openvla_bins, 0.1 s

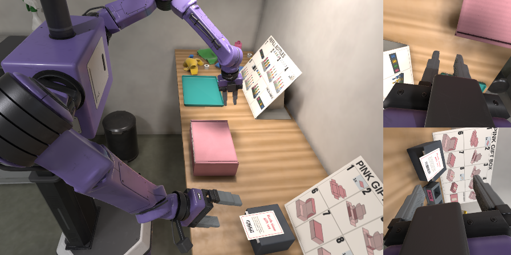R 87 220 659, 86 24 46, 48 -71 -52, 94. L 164 -112 1081, 10 74 67, -99 11 3, 30. Base. Camera 1632, 7 -75 -66

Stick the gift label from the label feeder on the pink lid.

129 136 135 128 129 129 146 116 131 119 126 121 133 90 128 128 128
